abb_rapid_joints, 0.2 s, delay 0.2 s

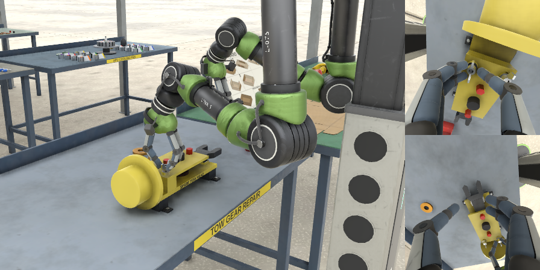R joints -20 -10 132 -22 -88 -151, 416 -143 209, 0 0 -100, -97 26 0, 47, tips 0 -33 145, 12 32 147, -12 32 147. L joints -20 -16 121 -17 -76 -149, 385 138 115, -10 -2 -99, 97 20 -11, 17, tips 0 17 145, 12 -16 146, -12 -16 146. Torso joints 738. Base. Camera -292 1001 565, 52 -79 -32, -84 -55 2
T_ROB_R: MoveAbsJ [-19.9,-9.9,131.8,-21.6,-87.6,-150.8], vmax, fine, tool0;
T_ROB_R: g_MoveTo 47.2;
T_ROB_R: Set_thumb [0.0,-32.8,145.2];
T_ROB_R: Set_index [11.5,31.6,146.6];
T_ROB_R: Set_middle [-11.5,31.6,146.6];
T_ROB_L: MoveAbsJ [-19.8,-15.8,121.5,-17.5,-76.4,-148.7], vmax, fine, tool0;
T_ROB_L: g_MoveTo 16.5;
T_ROB_L: Set_thumb [0.0,17.2,145.2];
T_ROB_L: Set_index [11.5,-16.4,146.3];
T_ROB_L: Set_middle [-11.5,-16.4,146.3];
Set_torso [738.1];
Set_base [0.0,0.0,0.0];

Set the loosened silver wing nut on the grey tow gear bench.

T_ROB_R: g_MoveTo 47.8;
T_ROB_R: Set_thumb [0.0,-32.7,145.2];
T_ROB_R: Set_index [11.5,31.9,146.7];
T_ROB_R: Set_middle [-11.5,31.9,146.7];
T_ROB_L: g_MoveTo 5.1;
T_ROB_L: Set_thumb [0.0,10.9,145.2];
T_ROB_L: Set_index [11.5,-10.2,146.3];
T_ROB_L: Set_middle [-11.5,-10.2,146.3];
Set_base [0.1,0.1,0.0];
